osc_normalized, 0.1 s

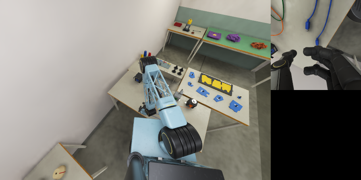R 424 169 98, 39 30 -87, -91 26 -31, 50, tips 0 -77 178, 30 -21 138, 0 -4 166, -30 -22 139. Base. Camera 9 210 1211, 53 5 -85, 9 -100 0

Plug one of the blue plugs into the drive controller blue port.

[0.000, 0.000, 0.000, 0.000, 0.000, 0.000, 0.58, 0.000, 0.008, -0.001, 0.000, -0.001, 0.007, 0.000, 0.000, 0.000, 0.000, 0.000, 0.000, 0.000, 0.000, 0.000]
